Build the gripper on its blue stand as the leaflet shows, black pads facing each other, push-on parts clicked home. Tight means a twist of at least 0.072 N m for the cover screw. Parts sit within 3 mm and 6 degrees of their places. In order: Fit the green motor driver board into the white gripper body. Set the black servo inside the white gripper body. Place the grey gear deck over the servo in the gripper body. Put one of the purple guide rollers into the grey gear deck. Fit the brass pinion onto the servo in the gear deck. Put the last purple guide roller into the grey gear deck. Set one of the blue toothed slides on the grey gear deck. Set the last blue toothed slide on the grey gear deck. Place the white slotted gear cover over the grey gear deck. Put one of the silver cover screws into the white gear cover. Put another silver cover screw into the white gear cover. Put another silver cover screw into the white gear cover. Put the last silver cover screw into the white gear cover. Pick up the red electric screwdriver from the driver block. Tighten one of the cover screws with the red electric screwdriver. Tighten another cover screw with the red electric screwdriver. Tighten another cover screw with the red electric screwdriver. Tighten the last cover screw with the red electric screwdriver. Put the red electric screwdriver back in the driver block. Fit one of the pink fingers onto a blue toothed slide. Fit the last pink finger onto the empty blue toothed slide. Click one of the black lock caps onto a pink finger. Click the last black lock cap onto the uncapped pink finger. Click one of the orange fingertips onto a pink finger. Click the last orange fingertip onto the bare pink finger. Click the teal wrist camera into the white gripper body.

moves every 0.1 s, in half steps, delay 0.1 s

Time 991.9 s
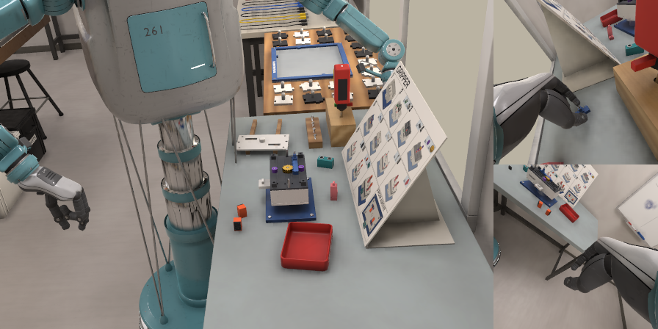C531 R397663478500600500598500480010t515529625i515564625m507544574e327585526 L584694609476597494477500597011t515471624i515435625m506456574e542607664

hold
hold
Lt501496500i500502500
Lt500494500i500504500
hold
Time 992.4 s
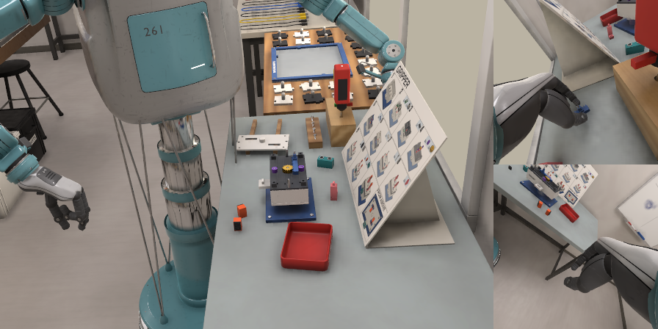C531 R397663478500600500598500480010t515529625i515564625m507544574e327585526 L584694610476597494477500597009t515470624i516436625m506456574e542607663

Lt500495500i500504500
Lt500495500i500504500
Lt500495500i500504500
Lt500495500i501504500
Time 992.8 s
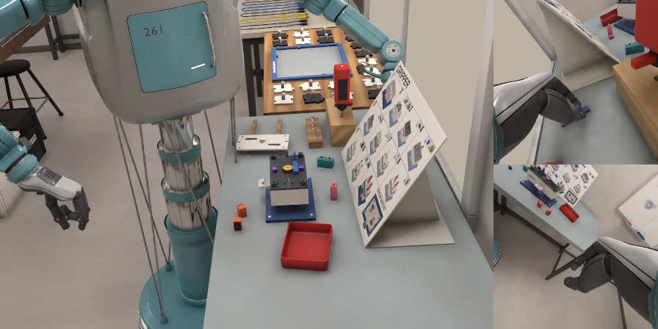C531 R397663478500600500598500480010t515529625i515564625m507544574e327585526 L584694610476597494477500597000t515463625i516441625m506456574e542607663

Lt500495500i501505500
Lt500497499i500502499
Lt501494498i501506498m500500497
hold
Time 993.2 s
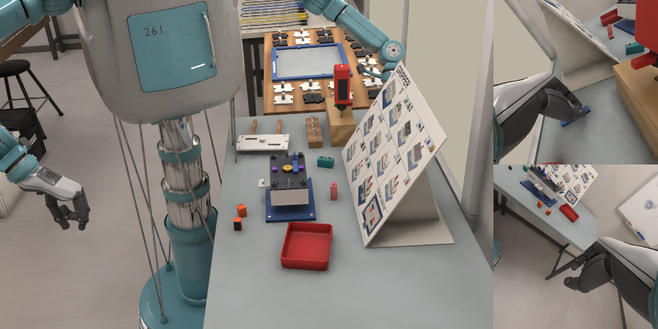C531 R397663478500600500598500480010t515529625i515564625m507544574e327585526 L584694610476597494477500597000t515461625i516442625m506456574e542607663

Lt500492498i501508498m500500497
Lm500500497
hold
Li501507498m500500497
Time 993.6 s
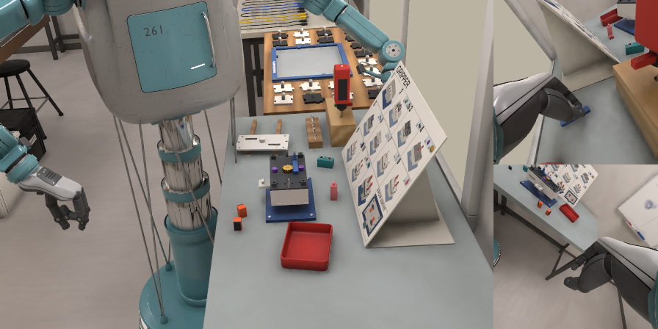C531 R397663478500600500598500480010t515529625i515564625m507544574e327585526 L584694610476597494477500597000t515461625i516443626m506456570e542607663

L500498500
L500478500m500500497
L500454500
L498430501
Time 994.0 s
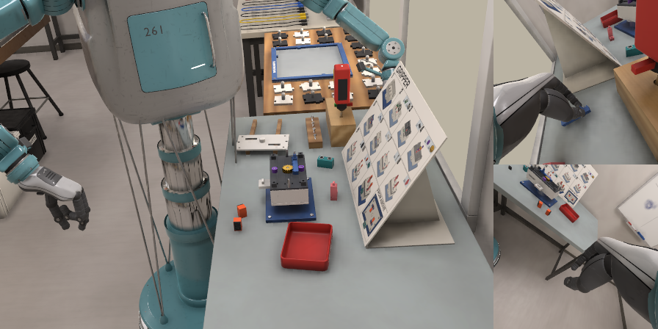C531 R397663478500600500598500480010t515529625i515564625m507544574e327585526 L584689610477597494477500597000t515461625i516443626m506456567e542603666

L500412500
L499400498
L499396498498502501500e484458536
L498404501499508502500e479488525
